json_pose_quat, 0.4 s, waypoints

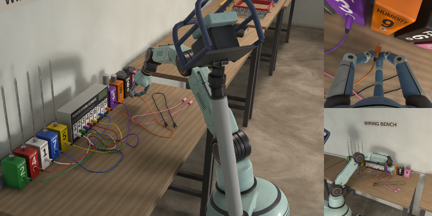R 557 -369 60, 44 -5 -90, -20 -98 -4, 5, tips 0 -16 145, 7 5 146, -3 6 142. Base. Camera -301 1491 1005, 32 -84 -45, -93 -37 3
{"arm": {"position": [0.557, -0.369, 0.060], "rotation": [0.002, 0.969, -0.100, 0.226], "gripper": 0.005, "thumb": [0.000, -0.016, 0.145], "index": [0.007, 0.005, 0.146], "middle": [-0.003, 0.006, 0.142]}, "base": [0.000, 0.000, 0.000]}

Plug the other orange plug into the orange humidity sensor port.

{"arm": {"position": [0.571, -0.370, 0.049], "rotation": [-0.009, 0.970, -0.052, 0.236], "gripper": 0.017, "thumb": [0.000, 0.005, 0.133], "index": [-0.020, -0.011, 0.123], "middle": [0.015, -0.009, 0.126]}}
